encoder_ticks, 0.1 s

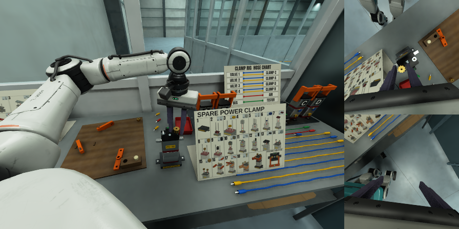R joints 144 76 -101 128 -52 113 -120, 260 -310 327, 0 0 -100, 0 -100 0, 128. L joints 102 53 -90 106 100 -97 -108, 440 248 206, -1 0 -100, -32 95 0, 34. Torso joints 376. Base. Head 36 36. Camera 141 51 541, 65 48 -59, 59 -81 0
3690,2908,901,3509,1460,3336,680,128,3212,2647,1020,3249,3188,942,822,34,376,0,0,2048,2458,2458

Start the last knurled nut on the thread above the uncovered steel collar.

3690,2908,901,3509,1460,3336,680,128,3226,2643,1031,3240,3201,923,821,34,376,0,0,2048,2458,2459
